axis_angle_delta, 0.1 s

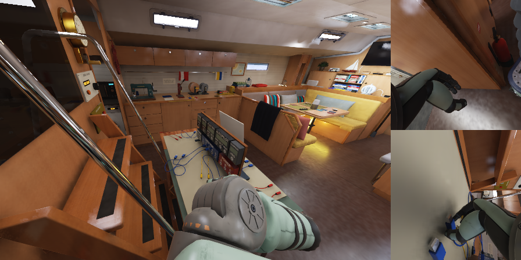R 52 -650 843, 4 -59 -81, 100 7 0, 13, tips 12 22 104, 13 57 105, 5 36 62. L 134 341 609, 1 -1 -100, -99 17 -1, 22, tips 12 -22 104, 18 -57 105, 4 -57 105. Base. Head -75 27. Camera 29 -88 1511, 21 -86 -47, -97 -26 3

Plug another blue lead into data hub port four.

right position: 0.0 0.0 -0.1; rotation: 0.60 0.79 0.07 0.1; gripper: 0.7; thumb: 0.0 0.5 0.0; index: 0.0 -0.5 0.0
left position: 0.0 0.0 0.0; gripper: 2.3; thumb: 0.0 0.0 0.0; index: 0.0 -0.1 0.0
base: 0.0 0.0 0.0
